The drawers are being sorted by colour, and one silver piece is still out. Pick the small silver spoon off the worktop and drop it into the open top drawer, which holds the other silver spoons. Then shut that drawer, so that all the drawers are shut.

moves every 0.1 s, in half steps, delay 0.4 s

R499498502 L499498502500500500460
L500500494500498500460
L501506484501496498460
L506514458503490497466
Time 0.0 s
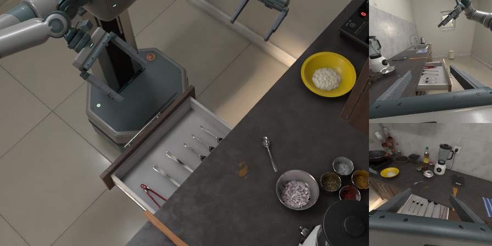C563 R446796436573556462453500411128e315769443 L537838512443521421419496558128e539872626

L512524430506482496500
L517532403508474494500
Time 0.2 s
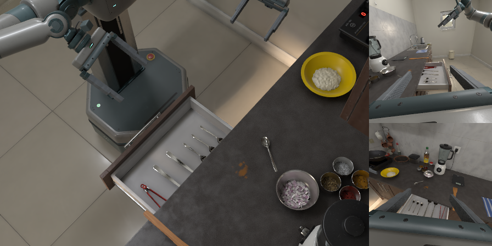C563 R446796436573556462453500411128e315769443 L537838512443521421418496558098e539872626

L520540382509470492500
L522544370509466492500
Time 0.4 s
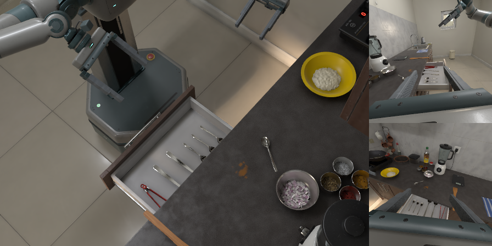C563 R446796436573556462453500411128e315769443 L537839509445522420417496556064e539872624

L523546366511464493500e491510413
L523546366511464493500
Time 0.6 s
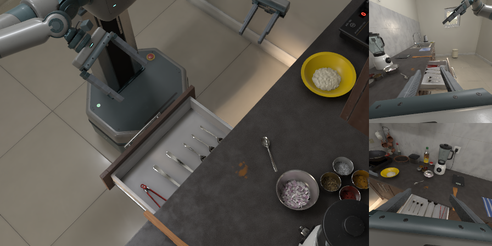C563 R446796436573556462453500412128e315769443 L539842502450525417414496550064e539872620

L523544366511464493500
L525544367513464494500
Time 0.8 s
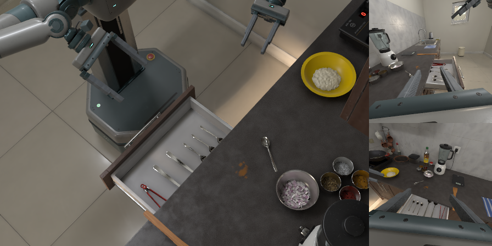C563 R446796436573556462453500412128e315769443 L541846491458528413409496542064e539873614

L524544369512464496500
L524544369512466496500
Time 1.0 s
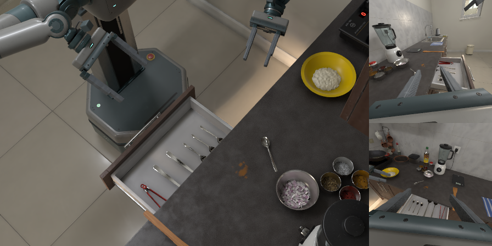C563 R446796436573556462453500412128e315769443 L543850479468531411406497533064e538874607

R499498504 L522546368512466496500
L523548371511466497500
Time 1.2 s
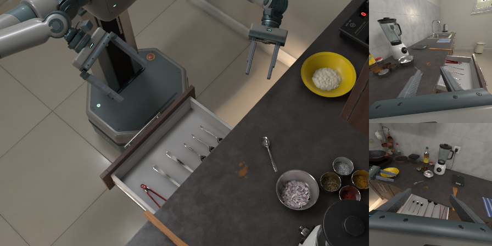C563 R446796436573556462453500412128e315769443 L545854468477535409403497523064e537874598

L523552373513464498500
L522558381513464498500e441490379
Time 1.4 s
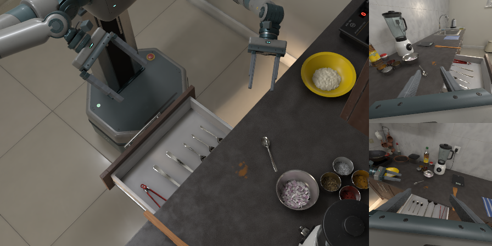C563 R446796436573556462453500412128e315769443 L547858456487539409401498514064e535873589

L518560386513466498500
L517560404511470499500
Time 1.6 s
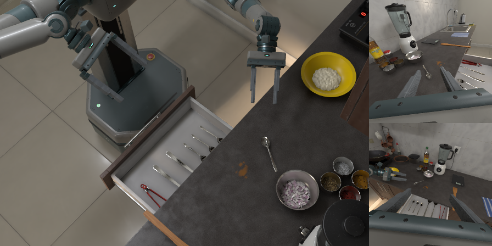C563 R446796436573556462453500412128e315769443 L549862445495542409400498504064e532872579

L513554422509474499500
L509546446506480500500
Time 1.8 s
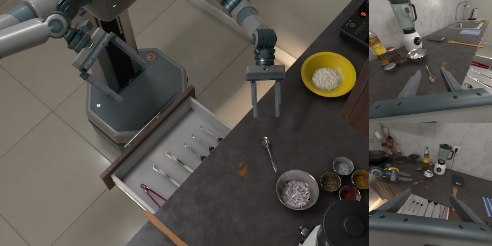C563 R446796436573556462453500412128e315769443 L551867434505545411400499494064e528871569

L507534466504486499500
L503520484
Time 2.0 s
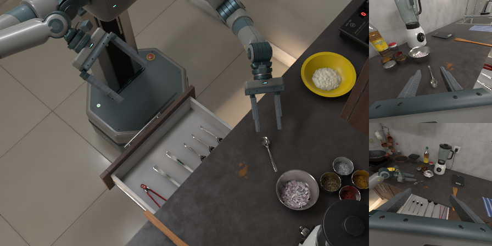C563 R446796436573556462453500412128e315769443 L552872425512549413401499485064e523870560

L502508494
L500502500500498500500
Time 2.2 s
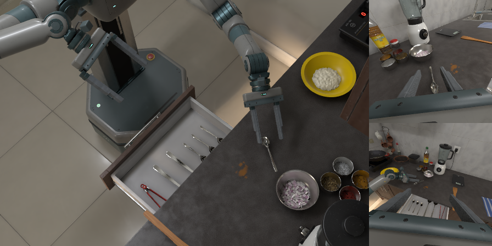C563 R446796436573556462453500412128e315769444 L553877419518551416402500479064e519869554

hold
hold
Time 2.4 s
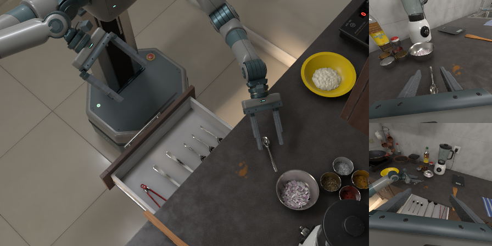C563 R446796436573556462453500411128e315769444 L554879417520551417403500476064e518868552

hold
hold
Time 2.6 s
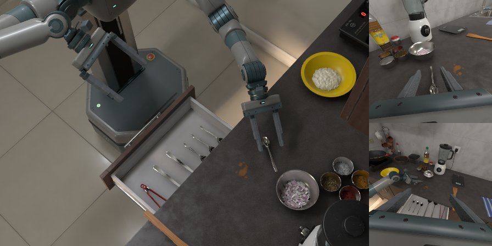C563 R446796436573556462453500411128e315769444 L554880417521551417403500476064e517868552

hold
L500494506
hold
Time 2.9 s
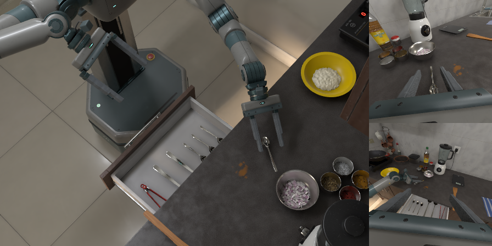C563 R446796436573556462453500411128e315769444 L554880416521551417403500475064e517868552

hold
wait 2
L500506500500500500482
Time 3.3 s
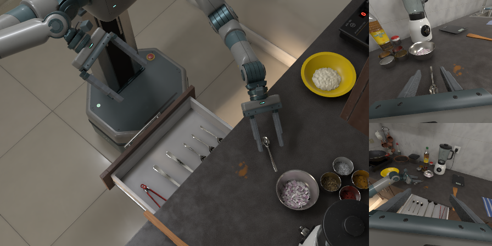C563 R446796436573556462453500411128e315769443 L554879417521551417403500475064e517868552

L501514496500498500500
L501526492
L501534490500496500500
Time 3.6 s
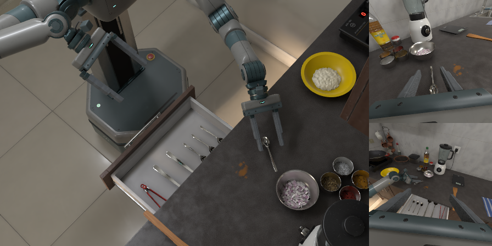C563 R446796436573556462453500411128e315769444 L554879417521551417403500475064e517868552

L501536490
L501532490
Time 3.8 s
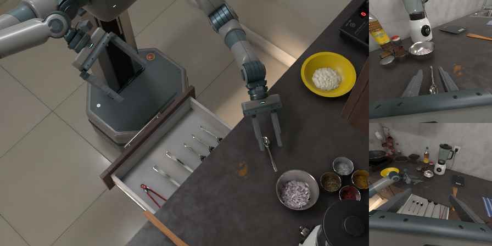C563 R446796436573556462453500411128e315769444 L554880417521551417403500475046e517868552

L500522494
L501514496
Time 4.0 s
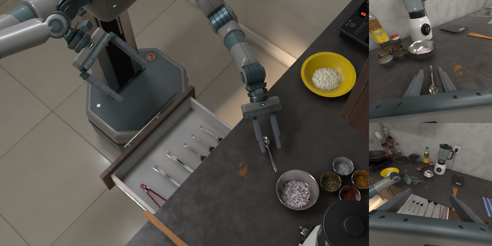C563 R446796436573556462453500411128e315769444 L554883415522552417403500474046e516869551

hold
hold
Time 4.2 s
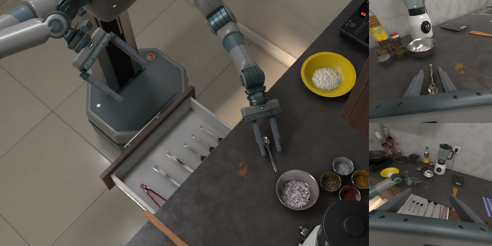C563 R446796436573556462453500411128e315769444 L554887414523552417404500474046e515869550

hold
L499498502500498500460
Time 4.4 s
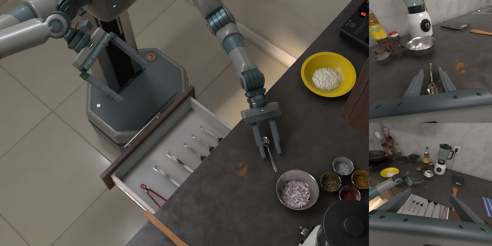C563 R446796436573556462453500411128e315769444 L554888414523552417404500474046e514869550

L499498502500498500460
L499498504500500500469
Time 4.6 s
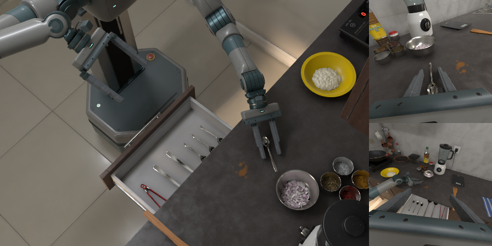C563 R446796436573556462453500411128e315769444 L554889413523552417404500474046e514869550

hold
hold
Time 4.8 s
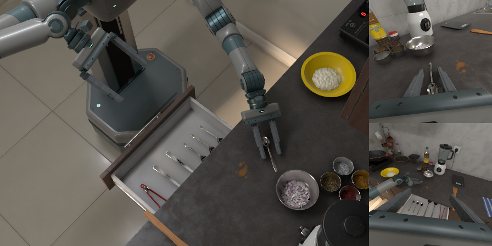C563 R446796436573556462453500411128e315769444 L554889413523552417404500474045e514869550

hold
L499496502
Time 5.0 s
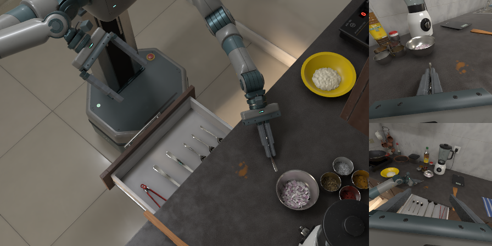C563 R446796436573556462453500411128e315769444 L554889413523552418404500473005e514869549

L499488502
L499478502
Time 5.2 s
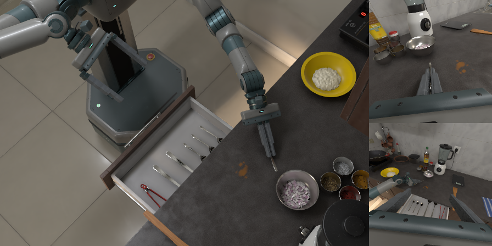C563 R446796436573556462453500411128e315769444 L554889414523552417404500473005e514869550

L495456503
L492438504
L482426505
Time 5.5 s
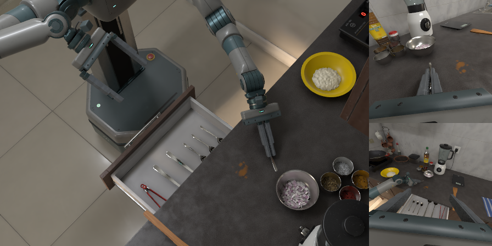C563 R446796436573556462453500411128e315769444 L554888413523552418404500473005e514869549

L475430505
L475444505
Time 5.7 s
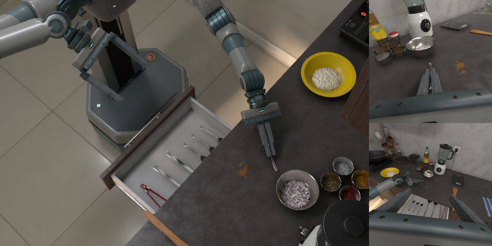C563 R446796436573556462453500411128e315769444 L554886413523552418404500473005e515868549

L480460504
L488478504
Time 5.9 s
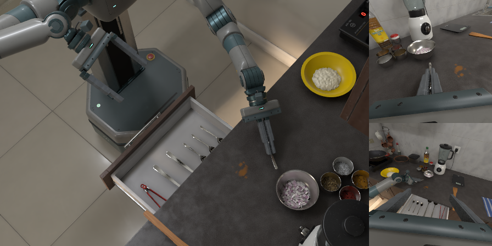C563 R446796436573556462453500411128e315769444 L553880414523552417404500473005e515867549

hold
hold
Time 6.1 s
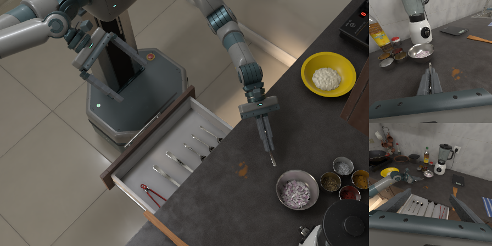C563 R446796436573556462453500411128e315769444 L551876414523552418404500473005e516866549

hold
L488498504500496500500
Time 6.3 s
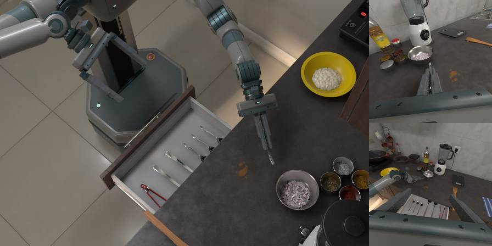C563 R446796436573556462453500411128e315769444 L549873414523552418404500473005e516866548

L474498508500494500500
L451500513502490501500e475520498
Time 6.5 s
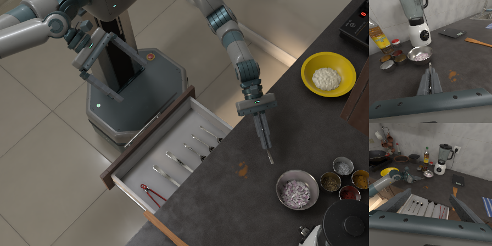C563 R446796436573556462453500411128e315769444 L549872414523552417404500473005e516866548

L435500519502486501500e515500513
L421500522504482501500e558462521
L419502524504482501500e591424519
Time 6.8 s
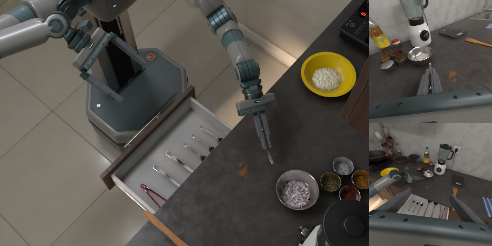C563 R446796436573556462453500411128e315769444 L548872414524552418404500473005e514867548

L415506527503482503500e589400506
L408510529505482504500e568390485
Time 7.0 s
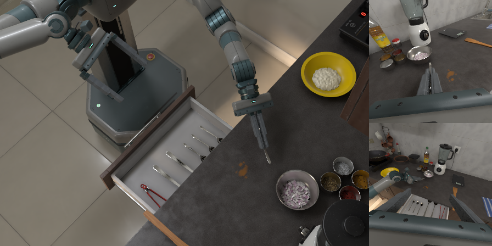C563 R446796436573556462453500411128e315769443 L544873415526552419405500470005e513868549

L395510533507478504500e540390463
L381510537507474504500e505404441
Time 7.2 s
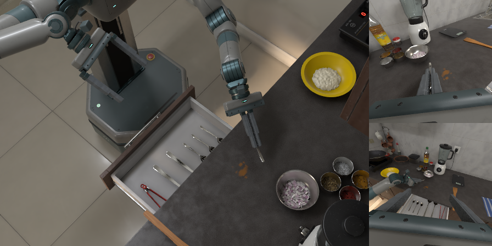C563 R446796436573556462453500411128e315769443 L537872416531552421407501464005e521863551

L374510539507472504500e473428428
L369508539507470504500e446450421
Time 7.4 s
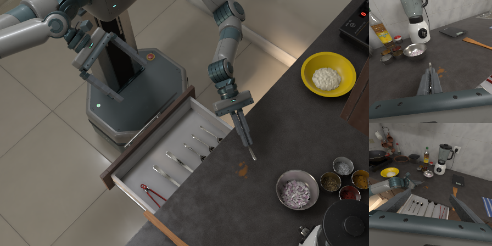C563 R446796436573556462453500411128e315768443 L530873418535553423409500459005e527855551

L367508539507470504500e429454414
L369514535507470504500e420446411
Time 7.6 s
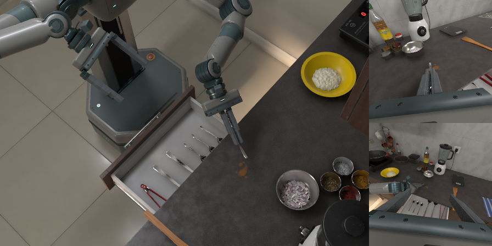C563 R446796436573556462453500411128e315769443 L523874420538554425411500455005e529850549

L379526530505472504500e415440413
L396544523505474504500e410444420
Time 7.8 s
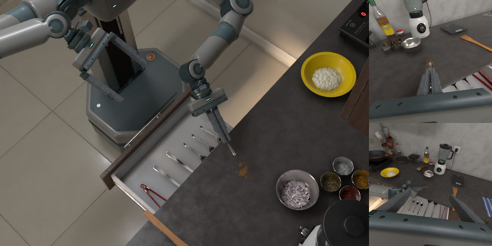C563 R446796436573556462453500411128e315769443 L510875424544556430416500446005e525842540

L422564512505478504500e418460437
L451582503503482503500e426488455
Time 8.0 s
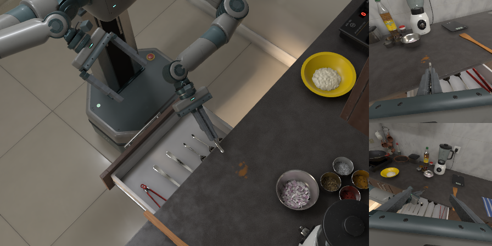C563 R446796436573556462453500411128e315768444 L499876427549558435421499439005e519838533

L480598491503488503500e442522477
L502608482e453546491
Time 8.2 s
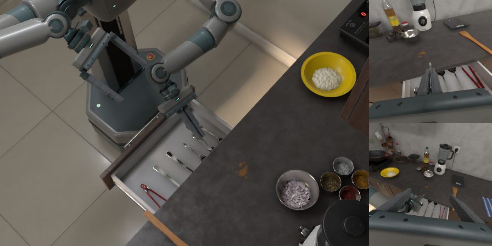C563 R446796436573556462453500412128e315768444 L488879429554559440426500433005e512833526

L518608477
L527602475
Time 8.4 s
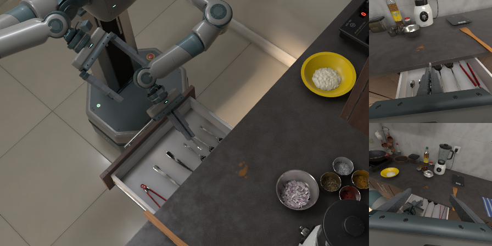C563 R446796436573556462453500412128e315768444 L483883430557560444430500429005e508831523

L526588477
L521570482
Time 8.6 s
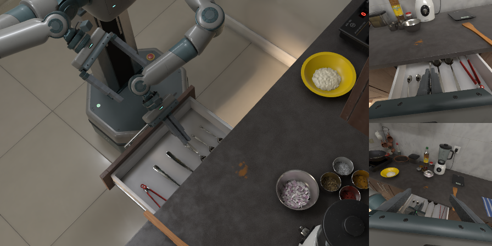C563 R446796436573556462453500412128e315768444 L480893429559561447433500425005e501834520

L514548488
L510528495500500500527
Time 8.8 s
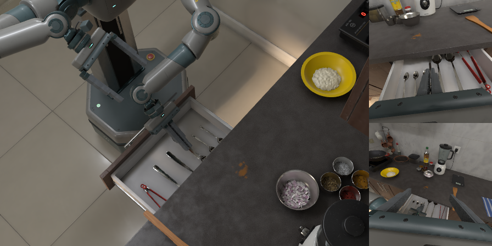C563 R446796436573556462453500411128e315768444 L482903426559562448434500425005e498839521

hold
hold
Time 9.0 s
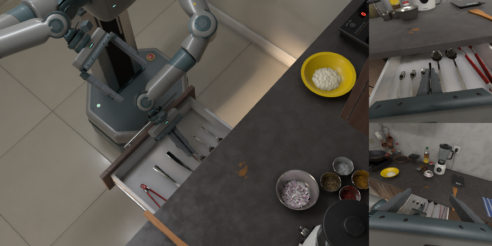C563 R446796436573556462453500411128e315768443 L484909425559562448434500425005e497841521

L499498502
hold
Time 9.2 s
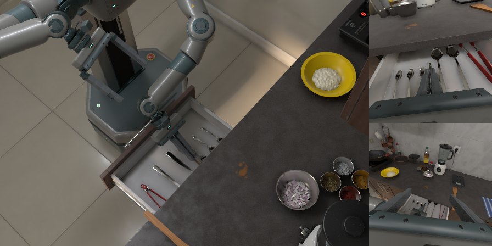C563 R446796436573556462453500411128e315768443 L486915423559562448434500425005e495844521

hold
L496488507
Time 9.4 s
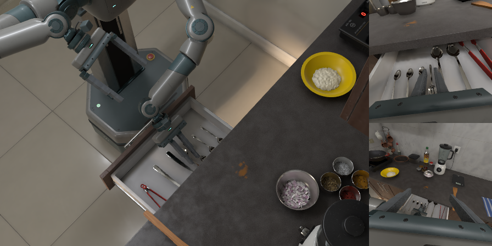C563 R446796436573556462453500411128e315768443 L486916423559562448434500425032e495845521

L489474513
L477450524
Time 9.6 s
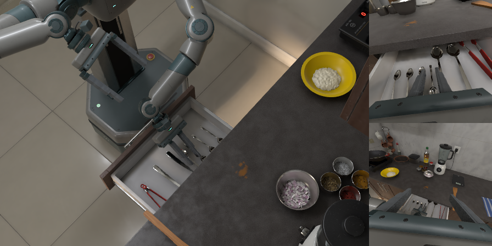C563 R446796436573556462453500411128e315768443 L486916423559562448434500425032e495845521

L465428535
L455410548
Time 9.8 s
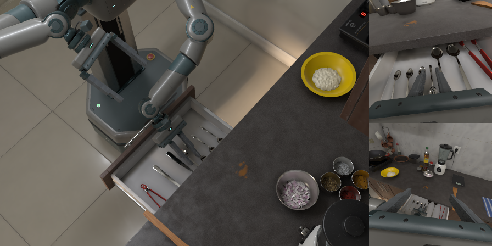C563 R446796436573556462454500411128e315768443 L486916423559562448434500425032e495845521

L448404563499500502468e524450491
L444408581501500503500e523430487
